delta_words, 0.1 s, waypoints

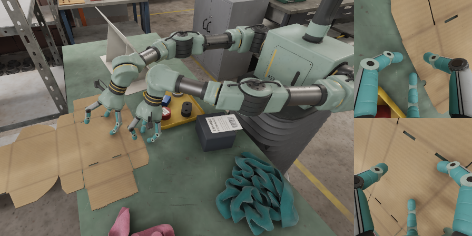R -269 570 542, -45 87 -21, 78 50 37, 97, tips 0 -58 146, 51 25 146, -50 25 146. L -112 580 490, -29 94 -18, -79 -34 -51, 44, tips 0 30 147, 26 -15 146, -26 -15 146. Base. Camera 1460, 2 71 71, 100 -3 0

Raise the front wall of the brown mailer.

R left 2 down 22 tipaway 0 open 8t500500500i498511502m498513501 L left 9 near 6 tipnear 2 ccw 5 tipleft 8 open 1t500500501i500500501m500500501 B501500500
